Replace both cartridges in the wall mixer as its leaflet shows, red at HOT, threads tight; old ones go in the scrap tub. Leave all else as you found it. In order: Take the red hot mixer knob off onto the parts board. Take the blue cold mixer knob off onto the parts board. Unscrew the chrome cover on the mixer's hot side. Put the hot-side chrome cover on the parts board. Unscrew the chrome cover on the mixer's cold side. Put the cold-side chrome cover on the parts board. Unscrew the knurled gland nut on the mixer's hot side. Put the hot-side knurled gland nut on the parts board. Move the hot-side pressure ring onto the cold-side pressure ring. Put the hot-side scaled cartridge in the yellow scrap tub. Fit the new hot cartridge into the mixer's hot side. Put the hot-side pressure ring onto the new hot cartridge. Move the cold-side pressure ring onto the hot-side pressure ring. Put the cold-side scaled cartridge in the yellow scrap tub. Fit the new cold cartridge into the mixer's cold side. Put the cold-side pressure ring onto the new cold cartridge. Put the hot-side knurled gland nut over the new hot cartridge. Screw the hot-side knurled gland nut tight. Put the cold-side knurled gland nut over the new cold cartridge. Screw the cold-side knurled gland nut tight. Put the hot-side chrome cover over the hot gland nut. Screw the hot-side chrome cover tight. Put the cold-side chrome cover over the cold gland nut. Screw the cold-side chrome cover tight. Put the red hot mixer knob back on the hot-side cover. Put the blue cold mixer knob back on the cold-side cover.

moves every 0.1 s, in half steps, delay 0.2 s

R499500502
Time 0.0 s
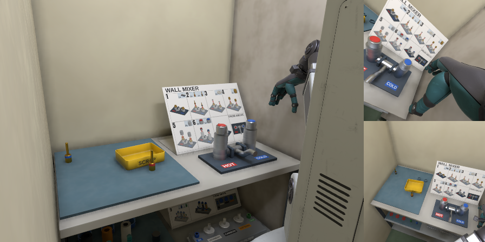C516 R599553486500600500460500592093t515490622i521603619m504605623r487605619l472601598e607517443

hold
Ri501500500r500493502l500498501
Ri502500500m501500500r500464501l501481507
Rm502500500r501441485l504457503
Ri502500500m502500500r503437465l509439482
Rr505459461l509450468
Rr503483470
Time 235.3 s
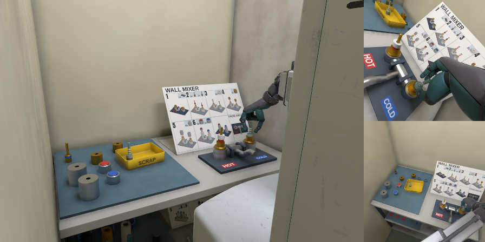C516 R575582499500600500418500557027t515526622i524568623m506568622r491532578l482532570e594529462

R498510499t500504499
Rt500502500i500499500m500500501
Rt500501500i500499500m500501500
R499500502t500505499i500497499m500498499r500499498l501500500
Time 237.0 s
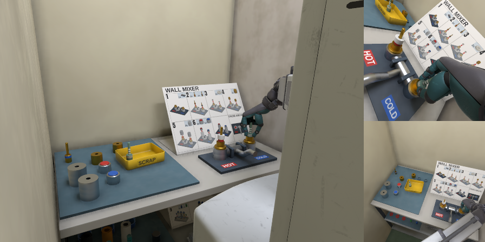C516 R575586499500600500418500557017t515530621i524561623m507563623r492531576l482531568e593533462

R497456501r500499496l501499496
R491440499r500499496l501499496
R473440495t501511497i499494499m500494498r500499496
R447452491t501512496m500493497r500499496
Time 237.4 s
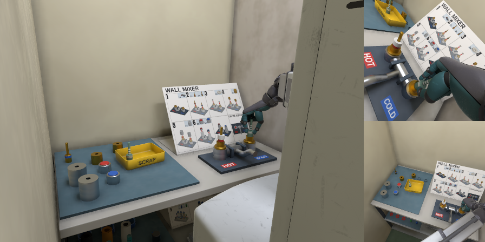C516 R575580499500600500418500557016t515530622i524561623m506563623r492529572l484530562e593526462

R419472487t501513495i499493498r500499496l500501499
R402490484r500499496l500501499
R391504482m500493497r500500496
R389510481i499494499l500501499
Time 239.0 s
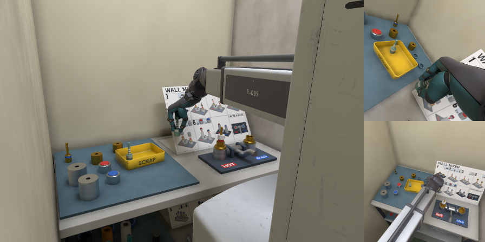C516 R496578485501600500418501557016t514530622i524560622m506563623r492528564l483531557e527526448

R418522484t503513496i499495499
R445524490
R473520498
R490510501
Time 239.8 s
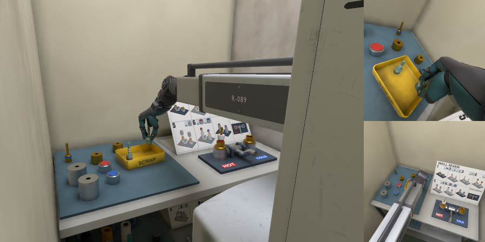C516 R471585481500600500418500557016t515530622i524560622m506562623r492528564l483531557e506532445

hold
R503500502
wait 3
R504510498
R506522494
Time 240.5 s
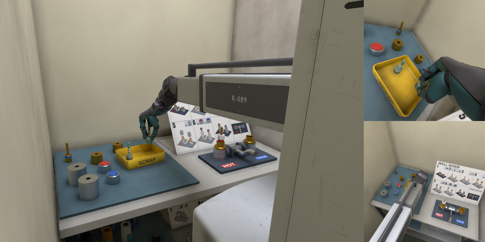C516 R472585481500600500418500557016t515530622i524560622m506562623r492528564l483531557e507532446

R505530496
R503534499
R502536501
R502536501
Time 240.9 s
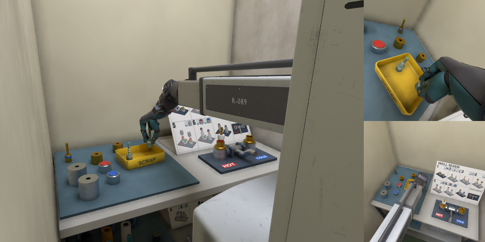C516 R472590480500600500418500557016t515530622i524560622m506562623r492528564l483531557e507537445

R501528503
R500522500
R500516500
R502512501
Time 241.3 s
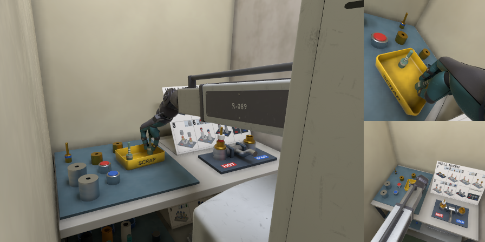C516 R472597480500600500418500557016t515530622i524560622m506562623r492528564l483531557e507542445

R501508503
hold
hold
hold
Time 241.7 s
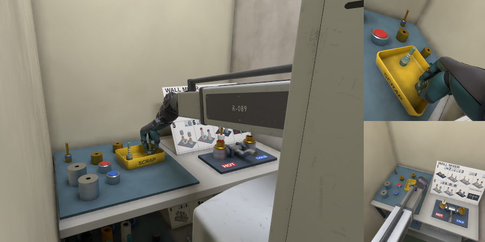C516 R472599480500600500418500557016t515530622i524560622m506562623r492528564l483531557e507544445

Rt501507498i500498499m500496498r500500499
R502498501t500499500i501500500m500499500r500500499l500500499
Ri500501500m500501500r499500500l500500499
Rm500501500r499500500l500500501
Rt500500499i499501500m500501500r500500501l500500501
R500496500t500499500i500502501m500501500r501500500
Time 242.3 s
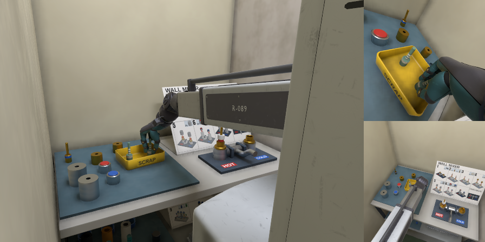C516 R472599480500600500418500557018t515528622i524560622m506563623r492528564l483531556e507544445

R500480500t500495500i500506501m500505500r501500500
R502460501t500494500i500509500m500506500r500500503l500500505
R501436503500498500500t500496500i500508500r499502507l500501509
R499422502500496500500t500499500i500504500r499502507l500500507
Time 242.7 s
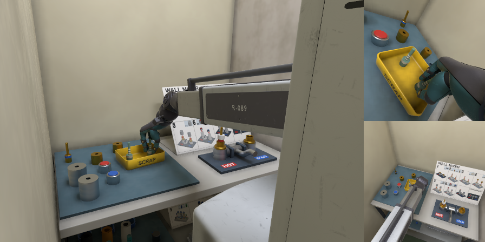C516 R472596480500600500418500557024t515526622i524565623m506566623r493528565l483531557e507540445

R491422499500496500500t500501500m500501500r499501505l500500506
R478436498500496500500r499501503l500500505
R448458493500494500500r500501503
R417478486499494502500r500501503l500501503
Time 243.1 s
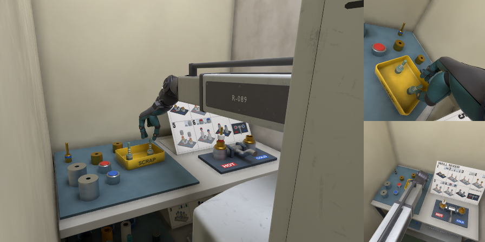C516 R471581480500600500417500555031t515524622i524570623m506570623r492530573l482531565e506527445

R396494482499494502500r500501503l500501502
R391504482500496500500l500501502
R389508481500496500500l500501502
R389510481499494502500l500501502
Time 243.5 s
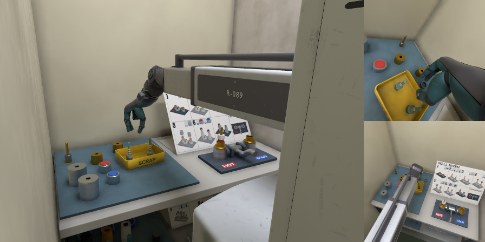C516 R453577477500600500414500552031t515524622i524570623m506570623r492531577l482532569e489525444

R388510483499494502500
R390510484501494503500
R389508481
R391508479499496502500
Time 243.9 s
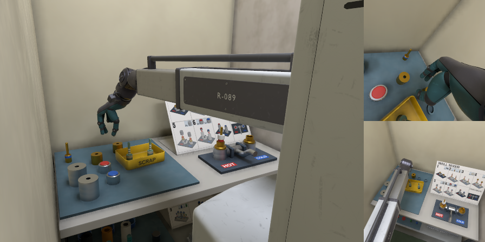C516 R429579473501600500413501549031t515524622i524570623m506570623r491532578l482532570e468527443

R394508481500494500500
R402508484502494501500
R425506489501496503500
R450504493
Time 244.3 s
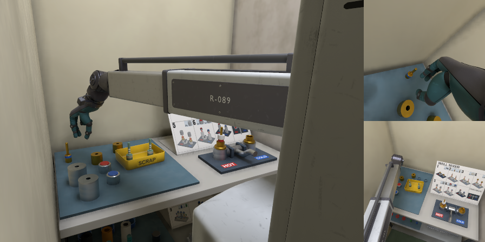C516 R409580469501600500411501546031t515524622i524570623m506570623r491532578l482532570e452528442

R476502497499498502500
hold
hold
hold
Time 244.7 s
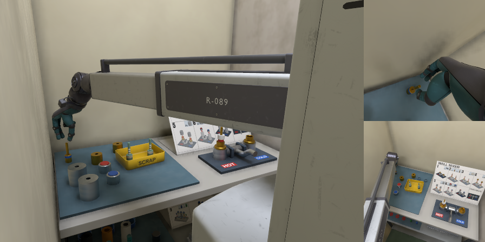C516 R396582467500600500410500544031t515524622i524570623m506570623r491532578l482532570e441530441

R504510505
R505524510
R505534510
R503540507
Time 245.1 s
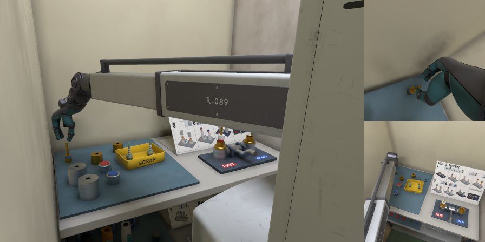C516 R397583468500600500410500543031t515524622i524570623m506570623r491532578l482532570e441532442

R502542501
R500544500t500501501i500496500m500498500
R500542500t500504501m500496500
R502538501t500501500m500499500
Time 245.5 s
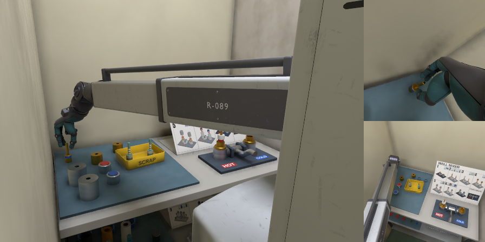C516 R397591469500600500410500544031t515524622i524570623m506570623r491532578l482532570e442538443

R502530501t501507498i500496499m500496499r500499498l501500499
R502518501t500502500i500501500m500499500r500500499l500500501
R502510501t500502500i500501500
Rl500500501
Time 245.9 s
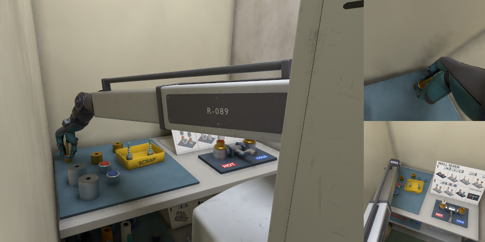C516 R397599469500600500410500543022t515528621i524565623m506567623r491531578l482532570e441545443

hold
Rt500501500i500496500m500498500
Rt500505500i500493499m500495500
Rm500495500
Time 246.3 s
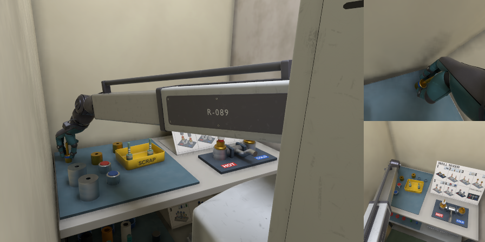C516 R397600469500600500410500544022t515529622i524566623m506566623r491532578l481532570e441546443

Rt500502500i500498500m500495500
Rt500504499m500498499
Rt501509497i499496499m500496498r500499497l501500498
Rt501513495i499494498m500495497r500499496l502499496
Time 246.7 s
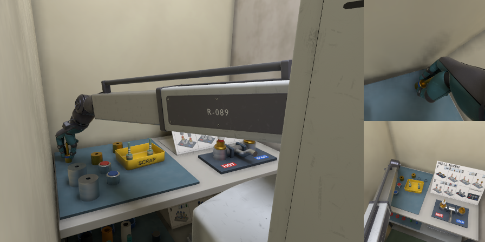C516 R397600469500600500410500544018t515530622i524563623m506563624r491532578l481532570e441546443

Rt501510497i499495499m500496498r500499496
Rt501510497i499495499m500495498r500499496l502500496
Rm500494498r500499496l502500496
R502496501i499494499r500499496
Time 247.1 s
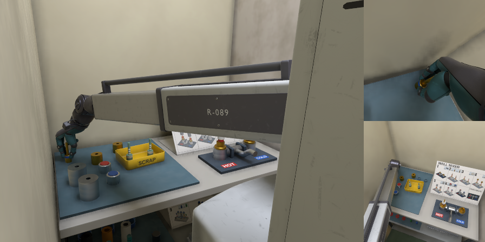C516 R397600469500600500410500544016t515532622i524562623m506564623r492531575l483531567e441546443

R502480501r500499496l501499496
R503462502
R510438504500502500500r500499496l500499496
R523422505t501512496r500499496
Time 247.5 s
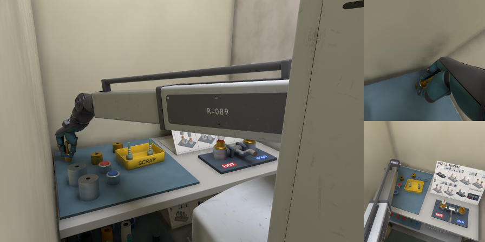C516 R397596469500600500410500543016t515531622i524562623m507563623r492529570l484531561e442543443

R550424510500502500500t501513496i499494499m499493498r500499496
R578438515500502500500t502514495m499493497r500500496l500501498
R599460519500502500500
R608480520500502500500r500500497
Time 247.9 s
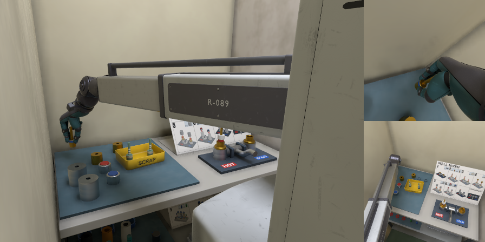C516 R404583470500600500411500545016t515531622i524561623m506563623r492528567l483530558e446532443

R613490523500504500500r500500497
R613492523
R615492524498502499500
R613494523498502499500
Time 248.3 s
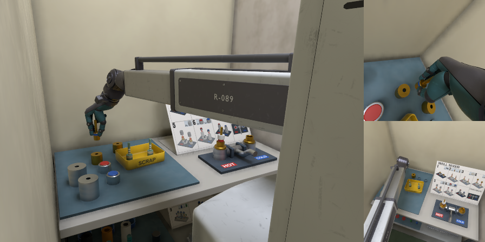C516 R430578474499600501412499547015t515532622i524561623m506563623r492528564l483531557e472527444

R613494523499502497500
R614494521499502497500
R614492521501504498500
R613492523500504500500
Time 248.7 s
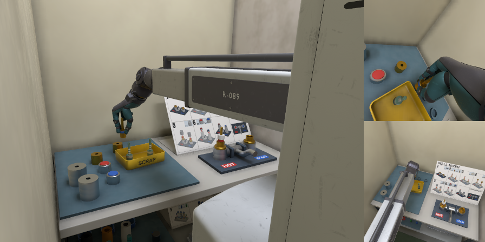C516 R451577478500600500412500548015t515532622i524561623m506563623r492528564l483531556e487526446

R613494523
R613494523498502499500
R615494524
R613494523499502497500
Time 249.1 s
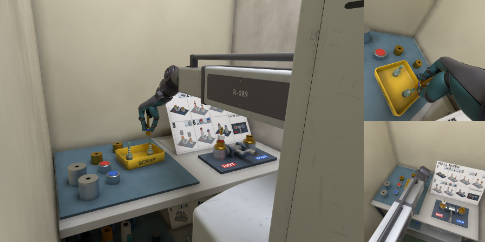C516 R477576482499600500413499550015t515532622i524561623m506563623r492528564l483531556e513525448

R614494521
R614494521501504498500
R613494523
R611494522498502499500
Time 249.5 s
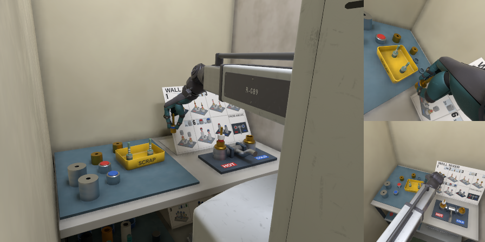C516 R502574486500600500414499552015t515532622i524561623m506563623r492528564l483531556e533524451

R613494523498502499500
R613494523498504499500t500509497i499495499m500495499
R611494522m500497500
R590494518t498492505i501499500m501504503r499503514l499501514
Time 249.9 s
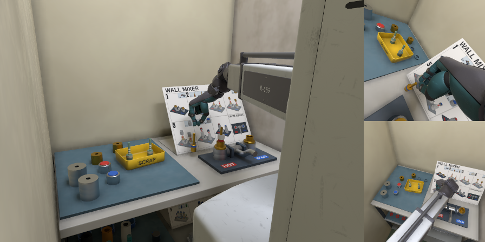C516 R525573490499600500415499553000t517544617i523556621m506556620r492528564l483531556e552522454

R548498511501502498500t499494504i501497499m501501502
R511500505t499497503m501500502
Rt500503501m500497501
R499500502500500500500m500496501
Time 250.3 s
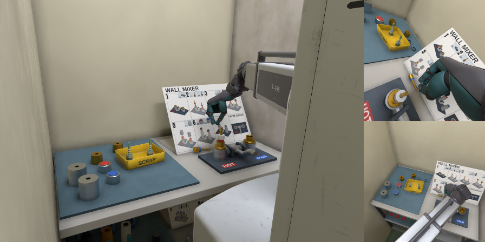C516 R537572493499600500416499554001t515539621i524553621m506557622r491531576l482531568e562522456

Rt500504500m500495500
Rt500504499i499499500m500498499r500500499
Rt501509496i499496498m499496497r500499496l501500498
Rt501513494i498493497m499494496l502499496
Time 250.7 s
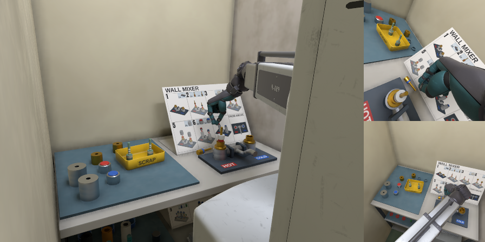C516 R537572493499600500416499554000t515542622i524553620m507553623r491532578l482532570e562522456

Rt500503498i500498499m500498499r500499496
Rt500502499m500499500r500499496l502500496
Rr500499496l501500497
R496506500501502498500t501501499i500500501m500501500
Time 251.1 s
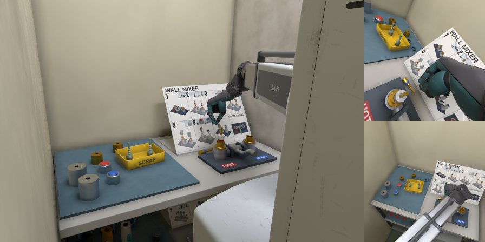C516 R537572493499600500416499554000t515543621i524552620m506552622r492530574l483531566e562522456

R487514502501506494500t500493501i500507502m500508501r500500501l500500502
R476526501504510486500t500484501i500515503m500515501r500501503l500500504
R466538502505516480500t500482501i500517502m500517500l500500505
R458546500506518478500i500513501r500501503
R455548500508520476500i500506500r500501503
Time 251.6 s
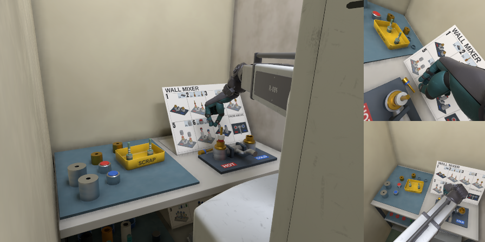C516 R535575493504600501418503558006t515538622i524558622m506559623r492530574l483531565e558523454

R457546501508520476500m500502500l500501502
R457546501508518476500
R461542502508516479500
R468534502508512484500l500501501
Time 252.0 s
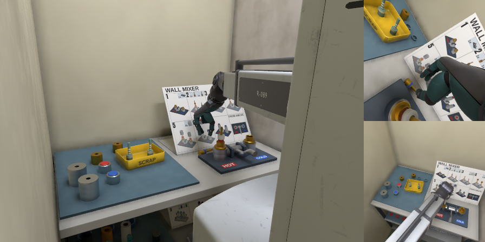C516 R527585493521598504429513569031t515525622i524570623m506571623r492531578l483531569e542530450

R480520502504508490500l500501501
R490508501
hold
R502500501500500500500
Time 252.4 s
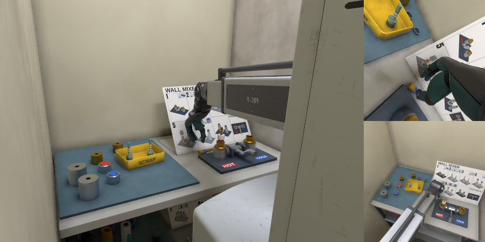C516 R521592493533594506437518576032t515524622i524571623m506571623r492532578l482532570e530535448

R502500501l500500501
R502504501
R505512503
R510520504
R514528504501502498500
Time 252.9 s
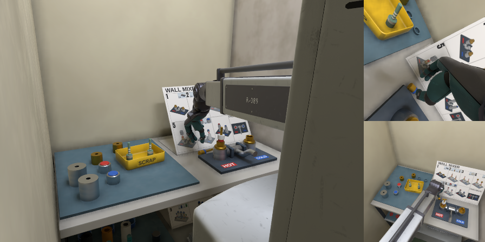C516 R520592493534594506438518576032t515524622i524571623m506571623r492532579l482532570e530536448

R514532504
R513534506500500500500
R511534505t500501500i500498500
R510530504t500505499i499496500m500498500r500499498l500500499
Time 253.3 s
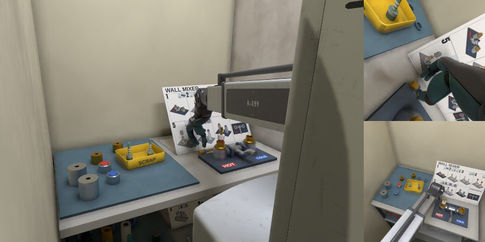C516 R523598494534594506438518577032t515524622i524571623m506571623r492532579l482532571e532542448

R509524501t500501500i500498500m500499500r500500499l500501500
R506516501t500502500i500498500m500499500
R503508502i500501500m500499500l500500501
hold
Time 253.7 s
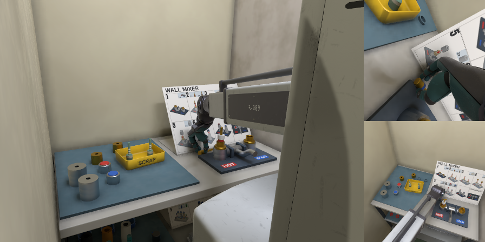C516 R525604494534594505438518576027t515527622i524568623m506570623r492531578l482532570e533545449

Rt500502500i500495499m500497500
Rt500503500i500493499m500495500
Rt500504500
Ri500501500m500495500
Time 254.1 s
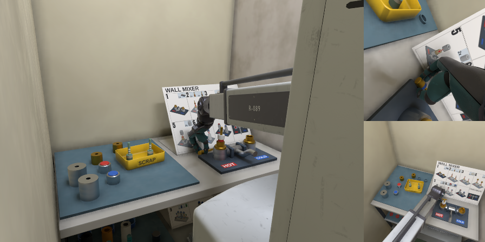C516 R525604494534594505438518576025t515527622i524566623m506567623r492532578l482532571e533546449

Rm500495500
Rt500505500m500499500
Rt500505500m500501500
Rt500505500
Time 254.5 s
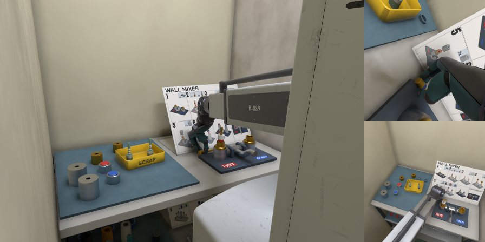C516 R525604494534594505438518576022t515527622i524567623m506563623r492532578l482532571e533546449

Rt500506500
Rt500507500
hold
Rt500508499
